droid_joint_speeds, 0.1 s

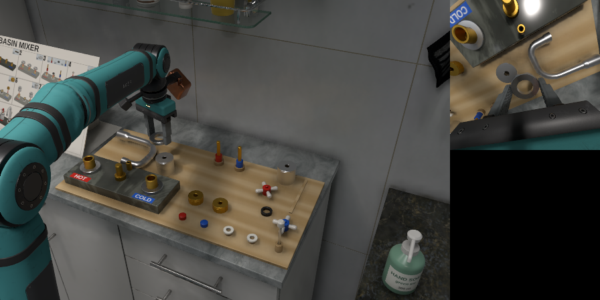R joints 4 2 99 0 79 25, 674 -38 101, 1 0 -100, 48 88 0, 54. Base. Camera -285 -425 779, 80 17 -58, 20 -98 -1

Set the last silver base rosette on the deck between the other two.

[-0.20, -0.31, 0.30, 0.00, 0.02, 0.20, 0.60, 0.000, 0.000, 0.00]
